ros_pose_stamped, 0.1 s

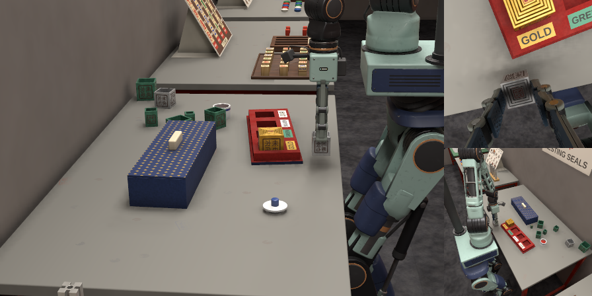R 205 261 89, 0 1 -100, 2 -100 -1, 41. Base. Camera 219 1778 614, 13 -93 -35, -99 -13 -3
pose: {position: {x: 0.2051, y: 0.2608, z: 0.0885}, orientation: {x: -1.000, y: -0.011, z: -0.001, w: 0.006}}
gripper: {position: 0.0410}
base: {forward: 0.0000, left: 0.0000, turn_left: 0.000}

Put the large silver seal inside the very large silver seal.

pose: {position: {x: 0.2263, y: 0.2405, z: 0.1275}, orientation: {x: -1.000, y: -0.007, z: -0.003, w: 0.003}}
gripper: {position: 0.0317}
base: {forward: 0.0003, left: 0.0000, turn_left: 0.000}
